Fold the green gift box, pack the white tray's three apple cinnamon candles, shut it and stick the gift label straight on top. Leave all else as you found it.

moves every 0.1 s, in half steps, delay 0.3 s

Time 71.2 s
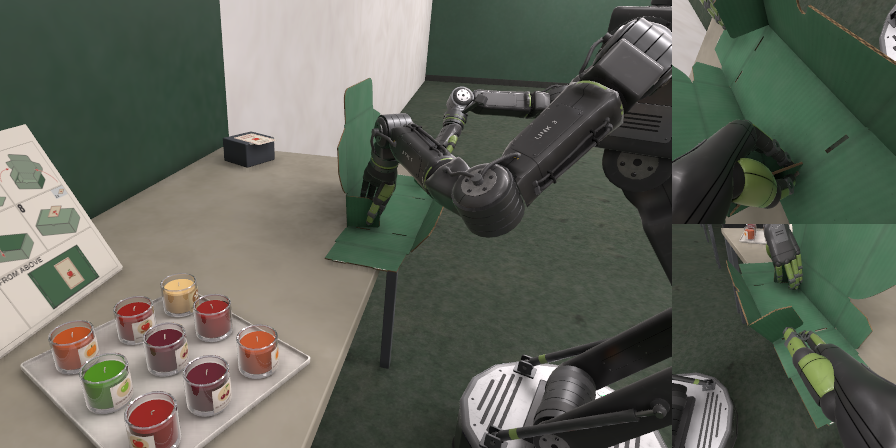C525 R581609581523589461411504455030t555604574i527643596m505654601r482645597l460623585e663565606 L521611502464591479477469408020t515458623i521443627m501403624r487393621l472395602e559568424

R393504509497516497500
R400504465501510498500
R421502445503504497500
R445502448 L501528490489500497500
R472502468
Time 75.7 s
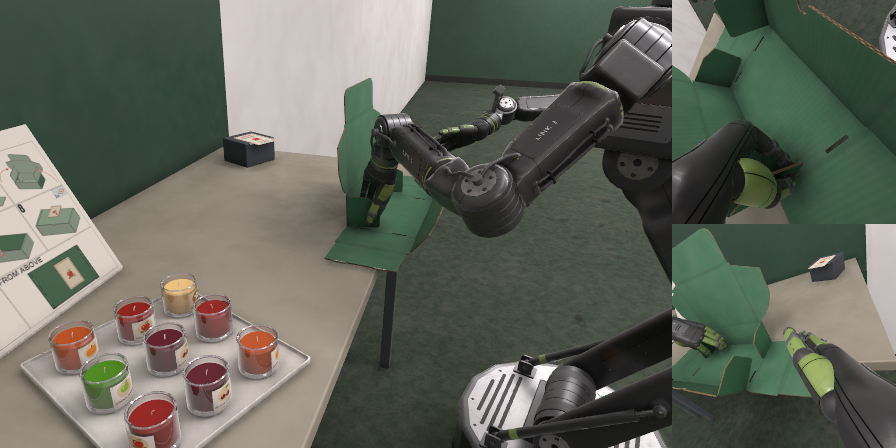C525 R588595582473552419406506534030t555604574i527643597m505654602r483640603l460623585e698561605 L521611502464591478477469408020t515458623i521443627m501403624r487393621l472395602e559568424

hold
hold
Rr500499500
Rr500504495
Rt511492505i499496506m500498503
Rt523467521i497484516m499488512r500499500l501499501
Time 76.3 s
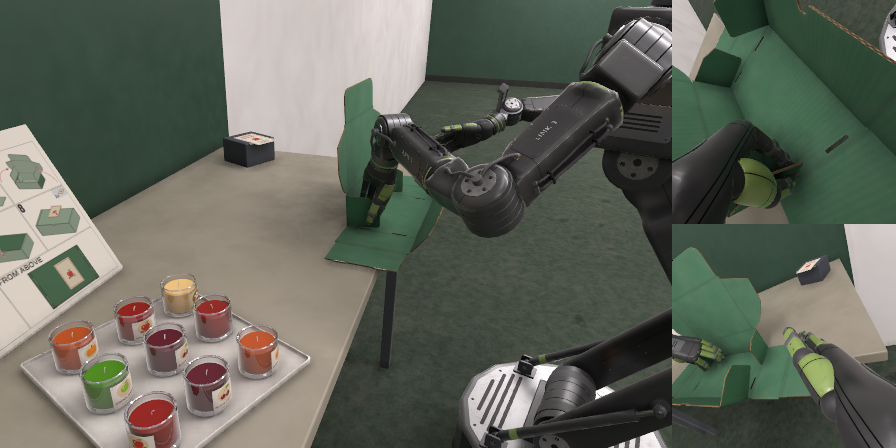C525 R588594582470549418408507538030t555604574i527643597m505654602r483642601l460623585e699560605 L521611502464591478477469408020t515458623i521443627m501403624r487393621l472395602e559568424

Rt514438538i496475521m499471519r502485512l503497504
Rt479416544i495469520m499465518r504476517l507491510
Rt441416529i497478512m500468511r504475513l510483515
Rt450445511m500481504l507488511
Rt468472498l504494505
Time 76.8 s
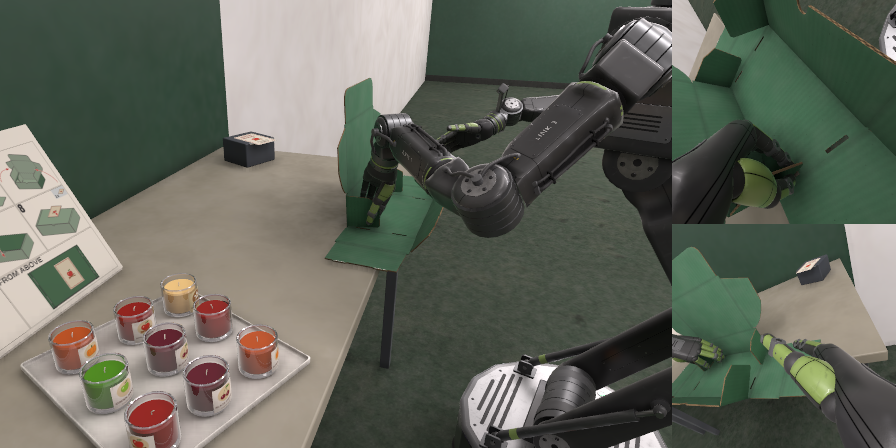C525 R588594582470549418408507538053t576559604i523623616m504632618r484631612l462621588e699560605 L521611502464591478477469408020t515458623i521443627m501403624r487393621l472395602e559568424

Rt487490497r500495501l502496503
Ri500499500
hold
hold
hold
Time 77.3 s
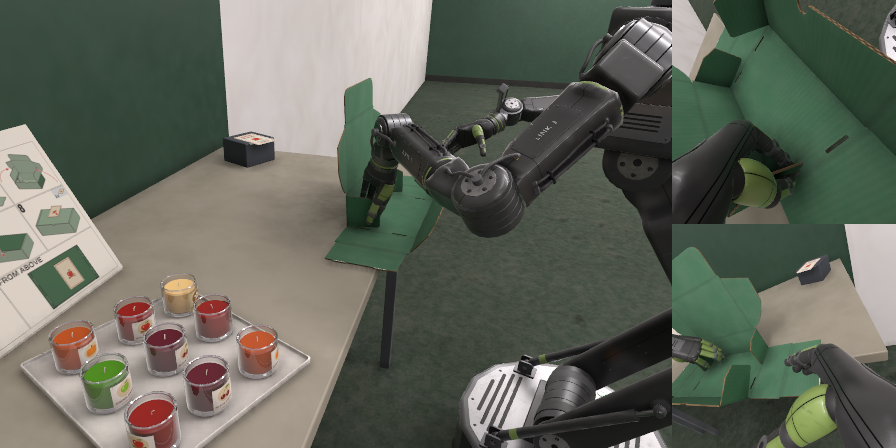C525 R588594582470549418408507538096t516488623i521606624m504607625r488609621l471605602e699560605 L521611502464591478477469408020t515458623i521443627m501403624r487393621l472395602e559568424

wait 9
R503532509491506510500
R508568521480514519500
R512594529472520525500
R510600530470522529500
R501602519477518522500
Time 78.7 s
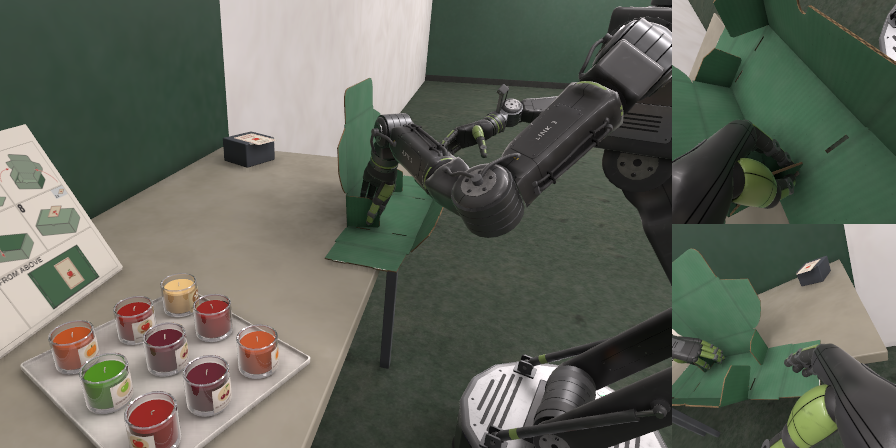C525 R589599583466544417408505540096t515488623i521606624m504607625r487607621l472604602e701567599 L520611502464591479477469408020t515458623i521443627m501403624r487393621l472395602e559568424

R487592500488512513500
R474562475e459532464
R472532456499500502500e480518477
R475494457500500500500e502506488
R483466468500500500500e518496497
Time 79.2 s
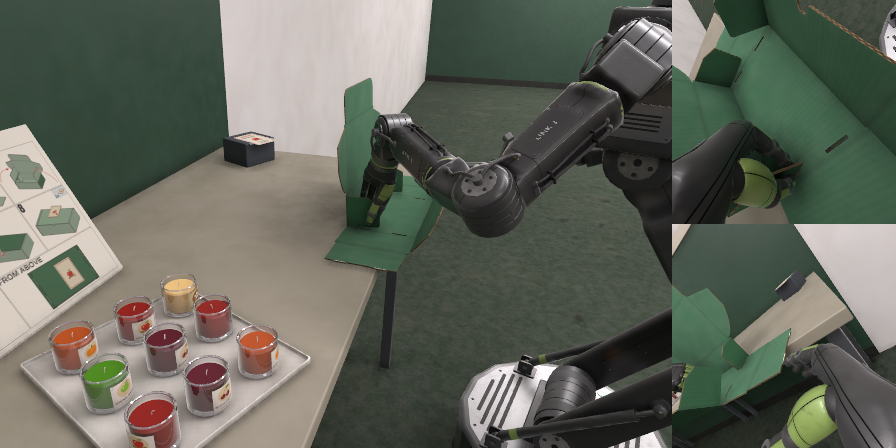C525 R589623588447519417415497553096t515488623i521606624m504607625r487607621l472604602e692587578 L520611502464591478477469408020t515458623i521443627m501403624r487393621l472395602e559568424

R487444479503500505500e524490505
R490432484505500512500
R487426481509502519500
R482430471511502526500
R473436458511504533500
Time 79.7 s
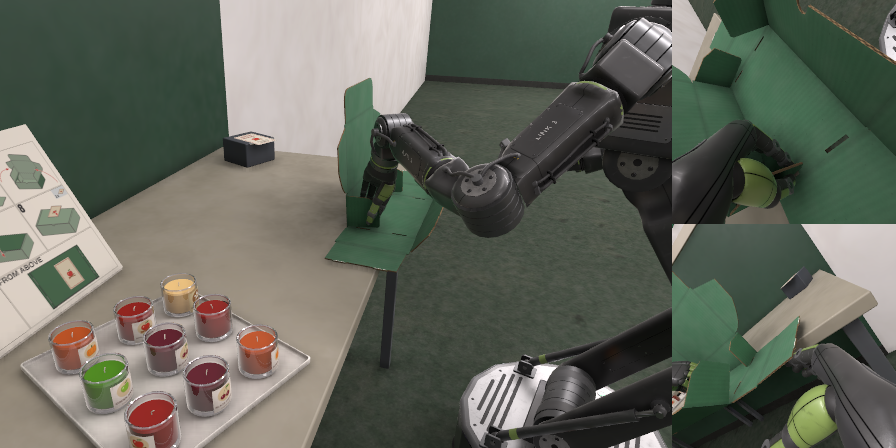C525 R584616579447518417415494553096t515488623i521606624m504607625r487607621l472604602e695587577 L521611502464591479477469408020t515458623i521443627m501403624r487393621l472395602e559568424

R470444447512506535500
R468462440512508537500
R467478438512512537500
R465490435510514536500i501499500e454528404
R465496435510514536500i501497500e450520412
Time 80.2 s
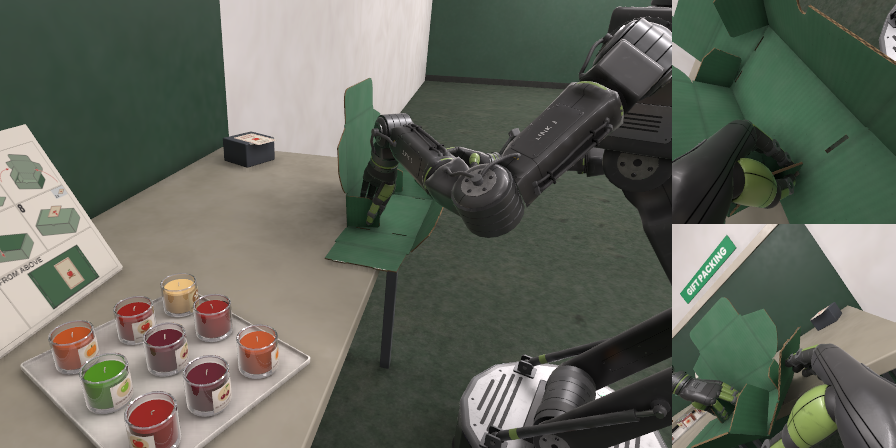C525 R579599569440511421423466554096t515488623i520605624m504607625r487607621l472604602e692593564 L521611502464591478477469408020t515458623i521443627m501403624r487393621l472395602e559568424

R464496445509510532500i501495501e444514429
R462494459511508526500i500494502e444508452
R456494478511502518500i500494502
R453494496511496512500i500494502
R452494506512494508500i500494501
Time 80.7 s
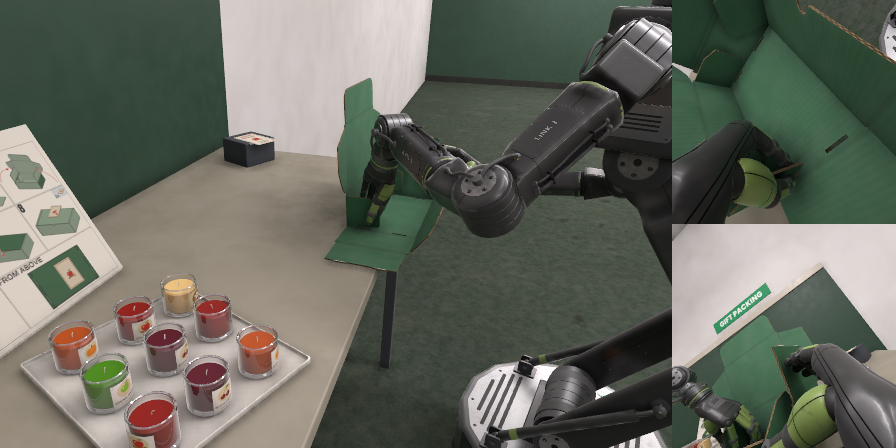C525 R571597554430498428443441557096t515488623i521604624m504607625r487607621l472604602e682598545 L520611502464591479477469408020t515458623i521443627m501402624r487393621l472395602e559568424

R456494506513494506500i500495501
R472496504t499502501
Ri499498501
R496502501501500498500t498503501
Rt498504501
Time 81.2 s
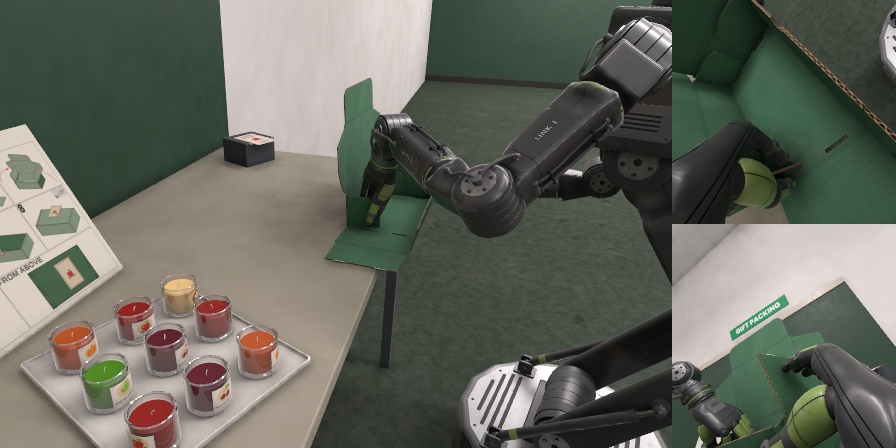C525 R559594552432497426450428548096t516486622i521595626m504607625r487607621l472604602e666598547 L520611502464591479477469408020t515458623i521443627m501402624r487393621l472395602e559568424

Rt497504501
hold
hold
Ri499500500
Rt497503501
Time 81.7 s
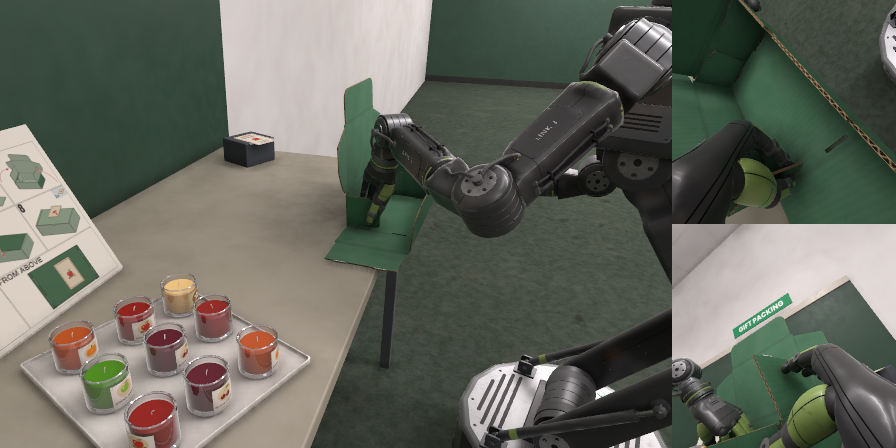C525 R559594552433498426450428548096t516487623i521594627m504607625r487607621l472604602e667598547 L520611502464591479477469408020t515458623i521443627m501402624r487393621l472395602e559568424

Ri500501500
Ri501502499
Ri501503499
hold
Rt497502500i500499500
R496500501502500499500i500498501
R492500498511496493500
